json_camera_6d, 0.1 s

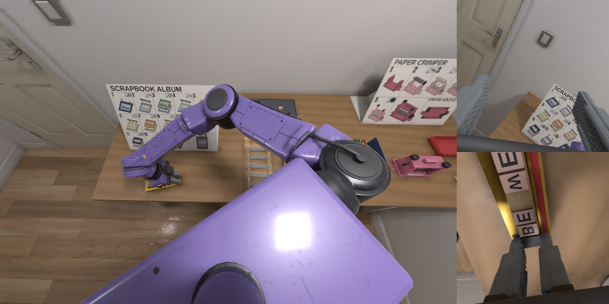R -221 113 712, 33 34 88, -20 -88 42, 18. L -518 173 214, -30 -83 48, 90 -41 -15, 94. Base. Head -33 64. Camera 1528, 0 -43 -90
{"right": {"position": [-0.221, 0.113, 0.712], "rotation": [-0.921, 0.319, 0.224, -0.204, -0.884, 0.422], "gripper": 0.018}, "left": {"position": [-0.518, 0.173, 0.214], "rotation": [-0.323, -0.382, -0.866, 0.898, -0.412, -0.153], "gripper": 0.094}, "base": [0.000, 0.000, 0.000], "head": [-0.576, 1.122]}

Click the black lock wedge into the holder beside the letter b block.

{"right": {"position": [-0.220, 0.116, 0.719], "rotation": [-0.921, 0.319, 0.222, -0.204, -0.884, 0.421], "gripper": 0.000}, "left": {"position": [-0.518, 0.173, 0.214], "rotation": [-0.323, -0.382, -0.866, 0.898, -0.412, -0.153], "gripper": 0.094}, "base": [0.000, 0.000, 0.000], "head": [-0.573, 1.121]}
